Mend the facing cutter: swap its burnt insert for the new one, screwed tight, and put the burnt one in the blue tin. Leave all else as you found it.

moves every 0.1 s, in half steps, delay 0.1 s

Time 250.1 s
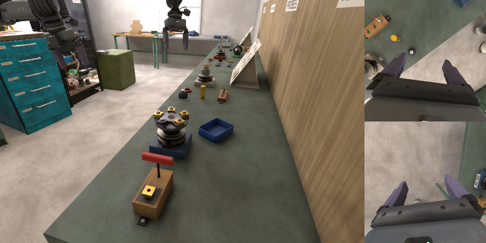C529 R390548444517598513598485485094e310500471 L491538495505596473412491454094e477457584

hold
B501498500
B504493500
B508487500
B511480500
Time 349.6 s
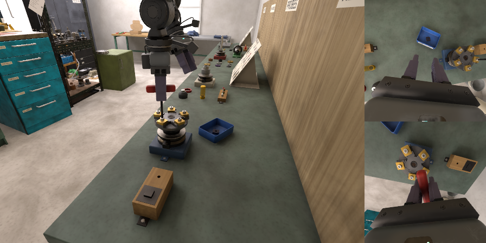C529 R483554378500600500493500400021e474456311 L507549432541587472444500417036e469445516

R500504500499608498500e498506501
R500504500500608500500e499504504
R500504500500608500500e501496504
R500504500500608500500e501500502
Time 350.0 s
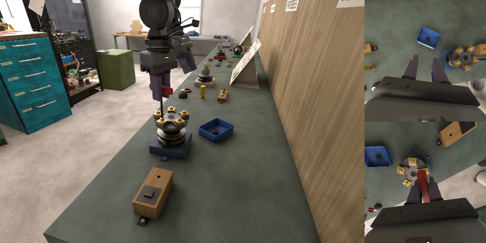C529 R483554378500600500423500437021e474456312 L507549432541587472444500417036e469444516

R500502500498608501500e501502502
R502502499498608501500e499506502
R500502500499608498500e499504502
R500502500499608498500e500502500
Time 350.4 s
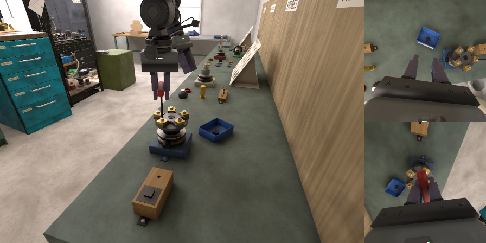C529 R483554378500600500401500513021e474456312 L507549432542587472444500417036e469444516

R502502499500608500500e502494501
R502502499500608500500e499500498
R502502499500606500500e500500500
R502502499500606500500e498508499
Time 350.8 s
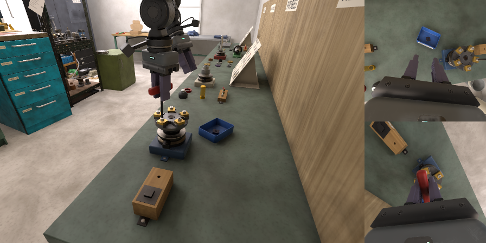C529 R483554378500600500442500581021e474456312 L507549432541587472444500417036e469445516

R499500498499600498500
R500494500499562498500
R502486499500514500500
R502486499501458502500
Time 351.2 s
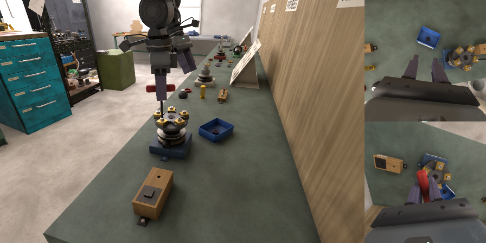C529 R483553378500600500484500599021e474458311 L507549432541587472444500417036e469445516

R500494500500414500500e510466507
R499500502500396500500
R499500502500394500500
R498500501501394502500
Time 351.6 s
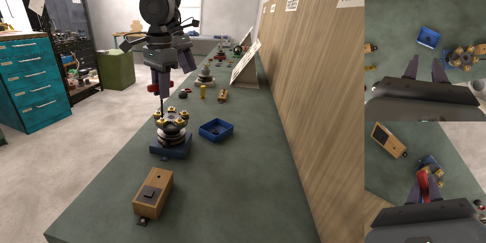C529 R483552378500600500423500563021e476452313 L507549432541587472444500417036e469444516

R499498498500394500500
R500498500500394500500
R499500502500392500500
R500500500500392500500
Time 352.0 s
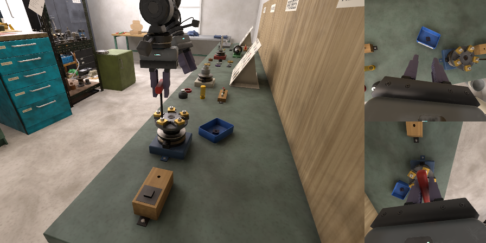C529 R483552378500600500401500487021e477445315 L507549432541587472444500417036e469444516

R499500498500394500500
R500500500500394500500e506460519
R500500500500394500500e503478510
R499498498500394500500e501492504
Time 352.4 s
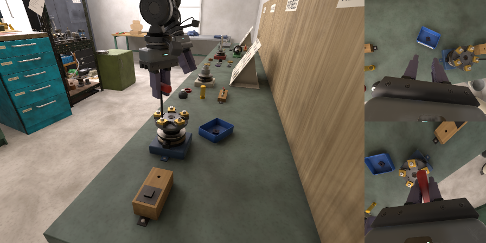C529 R483552378500600500442500419021e478439319 L507549432541587472444500417036e469445516

R499498498501394502500e501496502
R500500500500394500500e500498500
R500500500500394500500e500498500
R500500500500394500500e499504498
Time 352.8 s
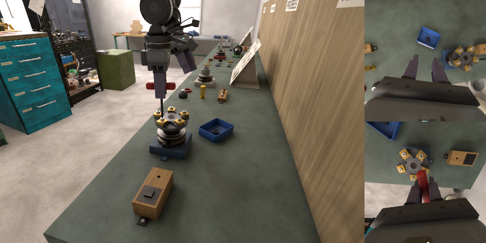C529 R483552378500600500519500402021e478438319 L507549432541587472444500417036e469445516

R502500499500394500500e500498500
R502500499500394500500e500496500
R500500500500392500500e500498500
R499498498500392500500e499504498
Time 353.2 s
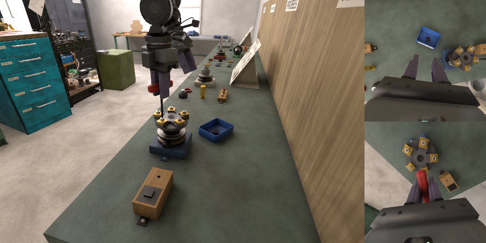C529 R483552378500600500584500446021e478438319 L507549432541587472444500417036e469445516

R499500498501394502500e499506496
R502500499501394502500e499504498
R501500502500394500500e501496502
R501500502502394499500e502490506
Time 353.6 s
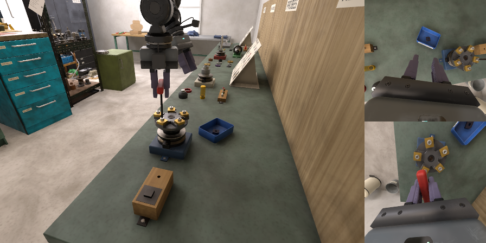C529 R483552377500600499597500524021e478438319 L507549432541587472444500417036e469444516

R500500500500400500500e500500500
R502504499500438500500
R500510500e499512496
R500512500500496500500e499512496
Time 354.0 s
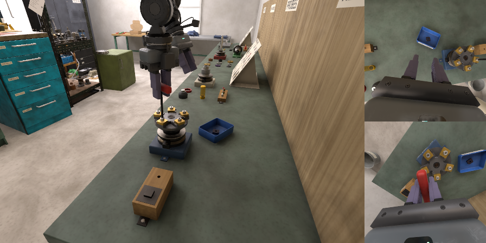C529 R483553378500600500575500566021e478439319 L507549432541587472444500417036e469445516

R500510500
R500506500
hold
hold
R500504500500546500500
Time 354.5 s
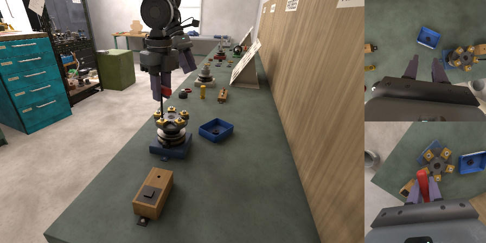C529 R483554378500600500574500567021e478440319 L507549432541587472444500417036e469445517

R500504500500592500500
R499504498500606500500
R499504498500608500500
R500504500500608500500
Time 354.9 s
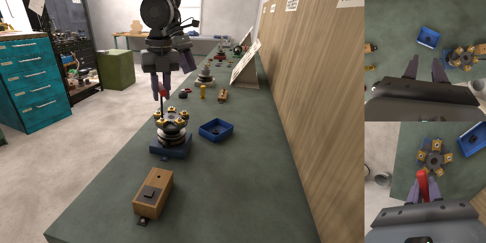C529 R483554378500600500600500510021e477448315 L507549432541587472444500417036e469445517

R500504500500608500500
R500504500499610498500
R500504500499610498500
R500504500500608500500e493518490
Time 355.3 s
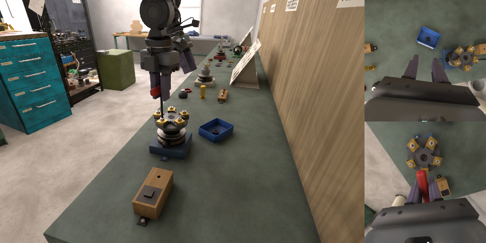C529 R483554378500600499575500434021e475456312 L507549432541587472444500417036e469445517

R500504500502608499500e497508497
R500504500499608498500e501498502
R500504500499610498500e498506501
R500504500500608500500e500500500
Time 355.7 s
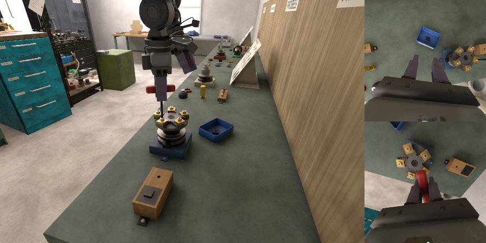C529 R483554378500600500503500400021e474456311 L507549432541587472444500417036e469444516

R500504500500608500500e501500502
R500504500499608498500e501500504
R500504500499610498500e499506502
R502504499500608500500e499504504
